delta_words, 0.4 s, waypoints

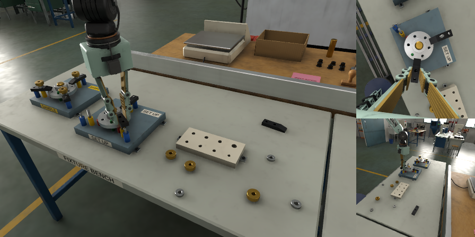R -213 453 669, -1 100 0, 86 0 51, 25. Base. Camera 579, -3 58 81, 100 5 0

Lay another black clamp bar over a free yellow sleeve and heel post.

R down 20 close 11 B500500500
